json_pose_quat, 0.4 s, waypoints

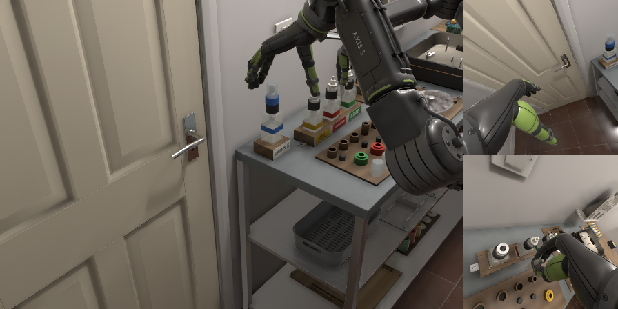R 537 -226 210, -1 0 -100, 48 -88 -1, 9, tips 15 36 125, 24 60 125, 6 59 125, -10 41 59, -21 40 54. L 464 339 442, 0 0 -100, -100 0 0, 96, tips 15 12 123, 21 -106 124, 4 -106 125, -13 -107 122, -28 -104 102. Base. Camera 104 1101 831, 45 -71 -54, -85 -52 -4
{"right": {"position": [0.537, -0.226, 0.210], "rotation": [0.003, -0.969, -0.245, 0.007], "gripper": 0.009, "thumb": [0.015, 0.036, 0.125], "index": [0.024, 0.060, 0.125], "middle": [0.006, 0.059, 0.125], "ring": [-0.010, 0.041, 0.059], "little": [-0.021, 0.040, 0.054]}, "left": {"position": [0.464, 0.339, 0.442], "rotation": [0.002, 0.708, -0.707, 0.000], "gripper": 0.096, "thumb": [0.015, 0.012, 0.123], "index": [0.021, -0.106, 0.124], "middle": [0.004, -0.106, 0.125], "ring": [-0.013, -0.107, 0.122], "little": [-0.028, -0.104, 0.102]}, "base": [0.000, 0.000, 0.000]}

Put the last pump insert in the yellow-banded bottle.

{"right": {"position": [0.590, -0.187, 0.240], "rotation": [0.002, -0.969, -0.246, 0.004], "gripper": 0.000, "thumb": [0.016, 0.044, 0.122], "index": [0.023, 0.056, 0.124], "middle": [0.006, 0.055, 0.123], "ring": [-0.011, 0.043, 0.057], "little": [-0.022, 0.041, 0.051]}, "left": {"position": [0.463, 0.339, 0.442], "rotation": [0.003, 0.708, -0.707, 0.000]}}
